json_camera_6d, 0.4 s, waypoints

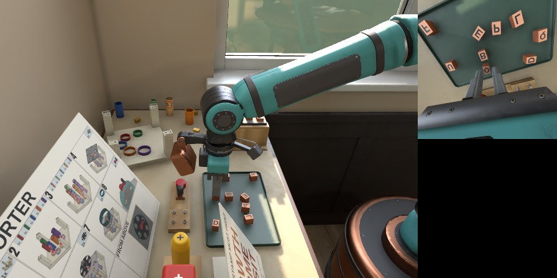R 19 123 757, -3 83 56, -5 56 -83, 21. Camera 572, 3 -83 -56
{"arm": {"position": [0.019, 0.123, 0.757], "rotation": [0.998, 0.052, -0.022, -0.047, 0.562, -0.826], "gripper": 0.021}}

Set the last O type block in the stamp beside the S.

{"arm": {"position": [0.019, 0.139, 0.770], "rotation": [0.998, 0.053, -0.022, -0.048, 0.561, -0.826], "gripper": 0.021}}
